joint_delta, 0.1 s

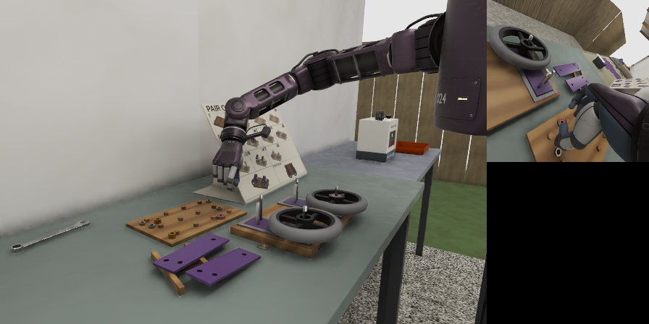R joints 82 56 -108 83 129 -49 -77, 486 -218 75, 0 0 -100, 13 99 0, 18, tips 14 18 90, 14 61 92, 5 36 63, -8 34 55, -18 33 50. Torso joints 709. Base. Camera 417 556 307, 6 -98 -21, -100 -6 1

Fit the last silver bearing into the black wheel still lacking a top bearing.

R462421527383523447420499t500500500i500500500m500500500r500500499l500500500 B500500500
